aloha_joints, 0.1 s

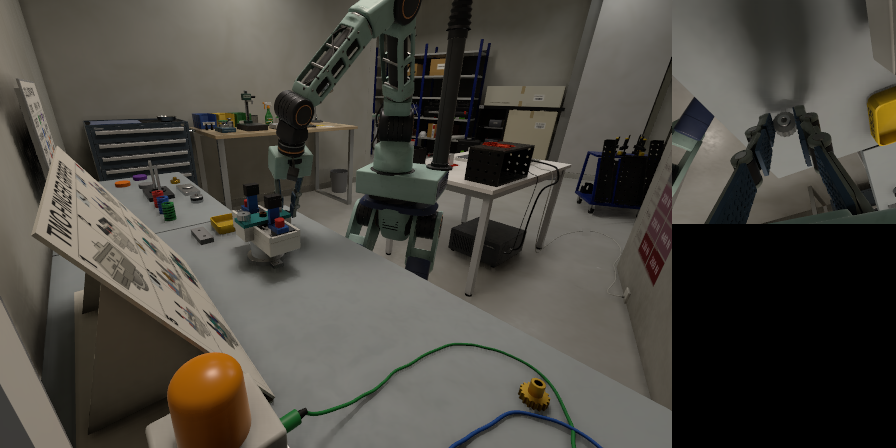R joints -16 31 -36 115 0 46 109, 402 -176 49, -19 -26 -95, 81 -58 0, 25. Torso joints 330. Base. Camera 1062 319 349, -82 -42 -38, -46 89 1
[-0.288, 0.539, -0.636, 2.000, -0.004, 0.804, 1.901, 0.18, 0.330, 0.000, 0.000, 0.000]

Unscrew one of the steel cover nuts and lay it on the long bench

[-0.429, 0.597, -0.675, 2.013, -0.111, 0.807, 1.995, 0.00, 0.330, 0.000, 0.000, 0.000]
